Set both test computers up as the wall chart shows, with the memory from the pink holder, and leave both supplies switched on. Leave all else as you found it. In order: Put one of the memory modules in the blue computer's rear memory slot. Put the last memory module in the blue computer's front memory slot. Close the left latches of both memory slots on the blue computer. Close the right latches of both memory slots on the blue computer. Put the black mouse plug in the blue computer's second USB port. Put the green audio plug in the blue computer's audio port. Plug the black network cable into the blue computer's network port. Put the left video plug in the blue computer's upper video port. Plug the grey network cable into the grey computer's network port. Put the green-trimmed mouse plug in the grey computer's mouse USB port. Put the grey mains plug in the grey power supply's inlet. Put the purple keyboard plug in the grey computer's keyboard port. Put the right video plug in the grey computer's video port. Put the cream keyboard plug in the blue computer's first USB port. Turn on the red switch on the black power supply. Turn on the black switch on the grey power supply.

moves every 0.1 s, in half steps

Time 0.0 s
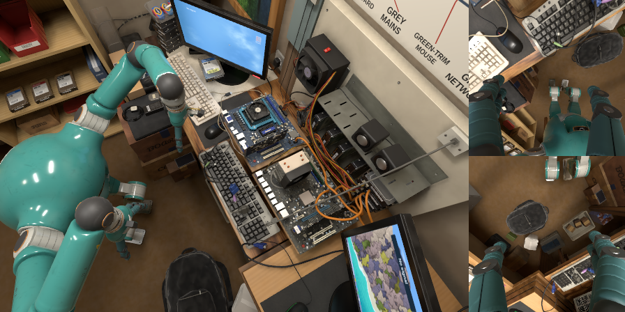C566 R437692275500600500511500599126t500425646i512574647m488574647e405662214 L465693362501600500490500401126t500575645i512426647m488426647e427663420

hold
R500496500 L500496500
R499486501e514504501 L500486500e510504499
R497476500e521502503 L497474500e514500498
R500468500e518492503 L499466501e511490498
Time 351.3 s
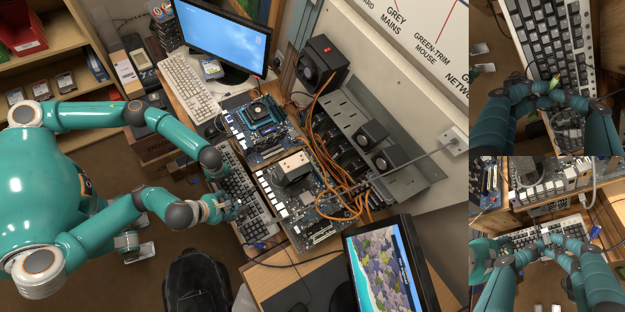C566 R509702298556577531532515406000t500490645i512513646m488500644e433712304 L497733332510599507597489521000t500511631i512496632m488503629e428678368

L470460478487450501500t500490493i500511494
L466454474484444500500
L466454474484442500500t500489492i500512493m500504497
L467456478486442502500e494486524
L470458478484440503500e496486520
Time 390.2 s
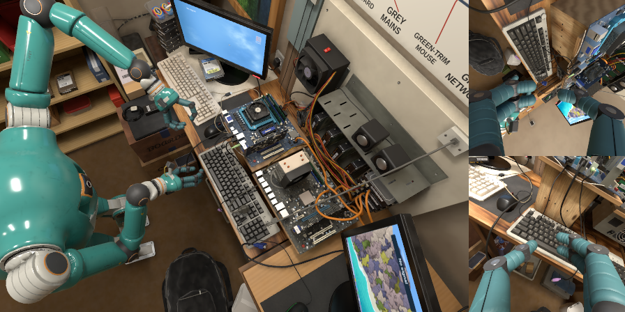C566 R474724333567552553573462443029t500476646i512523647m488523647e409754261 L469692368563563455577441525030t500524630i512477631m488477631e370621417

R472604498478468490500
R472606501478468490500
R472604501479468489500
R473604503481468490500e500498425
R474604507481468490500
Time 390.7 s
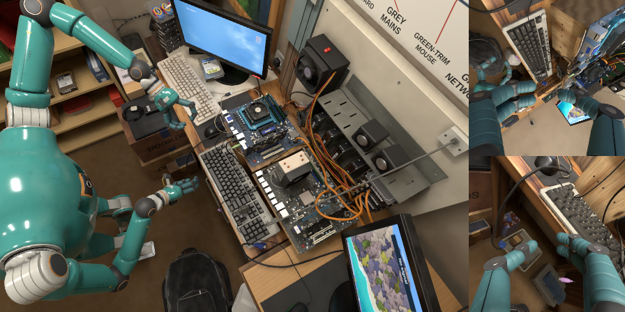C566 R465756334554557562581445481029t500476646i512523647m488523647e404756239 L469692368564563455576441525030t500524630i512477631m488477631e370621417

R477604510484470490500
R478604514488472489500
R479604519491474490500
R480604520491476490500
R482604522491476490500e521494497
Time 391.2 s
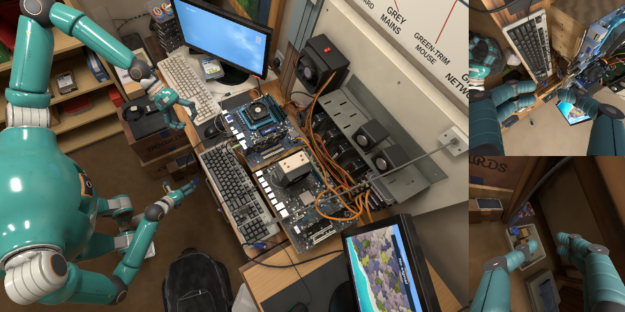C566 R458785338543561567576436509029t500476646i512523647m488523647e404755230 L469692368564563455577441525030t500524630i512477631m488477631e370621417

R480604523492474491500
R482604522492474491500
R483596520492476491500
R483584517492480494500
R488564513493484495500
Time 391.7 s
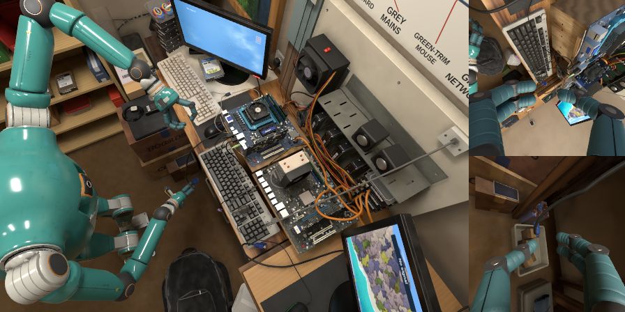C566 R453812344532563571566432530029t500476646i512523647m488523647e411754235 L469692368564563455577441525030t500524630i512477631m488477631e370621417

R491542511496490496500
R494524505497494497500
hold
hold
R501500501t500501500i500498500m500499500
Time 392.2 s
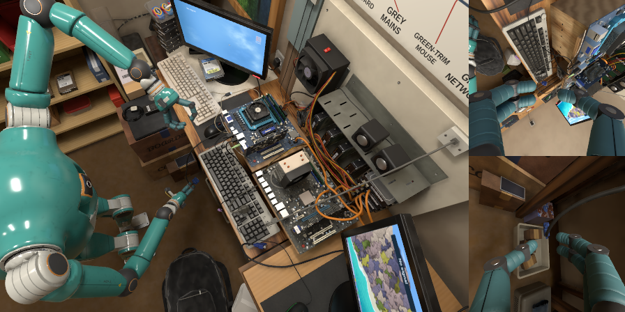C566 R452818345530563571563431535029t500476646i512523647m488523647e413754237 L469692368564563455576441525030t500524630i512477631m488477631e370621417

R502504506t500503499i500498499
R503510513t500507498i500494499m500495499
R507520523497500500500t500501500i500499500m500498500
R512526532496502498500m500501500
R512528535496502498500t500498501m500500501
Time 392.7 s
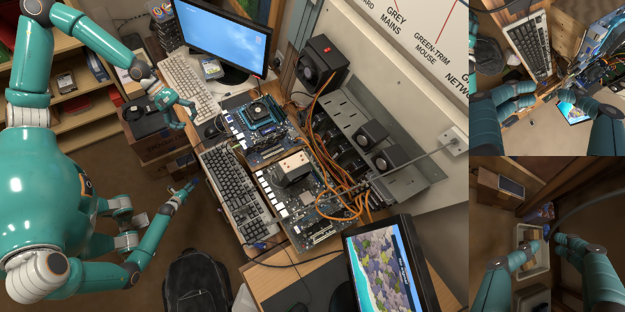C566 R454822350531565570563431536024t500479645i512519646m488521646e413754245 L469692368564563455576441525030t500524630i512477631m488477631e370621417

R512528532496500498500
R513524526m500499500
R510520520
R508514515
R505508512
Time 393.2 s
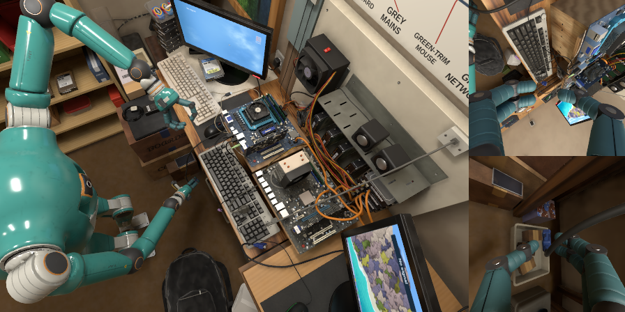C566 R456828356531565569562431537024t500479645i512520647m488520647e415753256 L469692368564563455577441525030t500524630i512477631m488477631e370621417

hold
hold
R500500500t500504500i500496500m500496500
Rt500505500i500495500m500495500
Rt500505500i500495500m500495500
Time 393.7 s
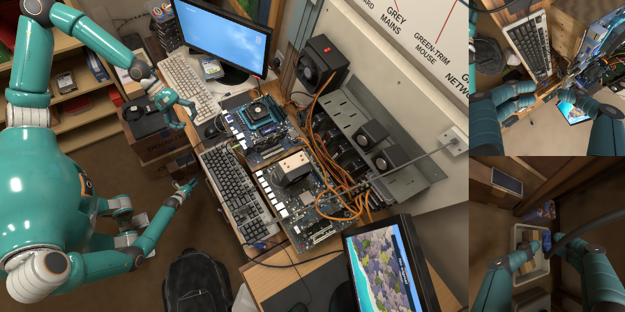C566 R457829357531566569562431537019t500482646i512517647m488518647e415752257 L469692368564563455576441525030t500524630i512477631m488477631e370621417

Rt500505500i500495500m500495500
Rt500505500i500495500m500495500
Rt500505500i500495500m500495500
Rt500501499i500499499m500499499
Rt500516492i500488494m500488494
